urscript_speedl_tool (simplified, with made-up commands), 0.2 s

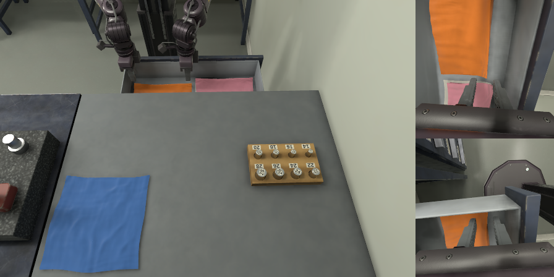R -302 786 744, 0 100 0, -1 0 100, 30. L -77 785 747, 0 100 0, -1 0 100, 30. Base. Camera 1626, 1 87 49, 100 -1 0

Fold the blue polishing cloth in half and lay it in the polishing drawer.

right: speedl(in_tool([0.004, -0.031, -0.124, 0.00, 0.00, -0.01]), a=5)
right: rq_move(173)
left: speedl(in_tool([0.001, -0.031, -0.124, 0.00, 0.00, 0.00]), a=5)
left: rq_move(173)
set_base([0.000, 0.000, 0.00])
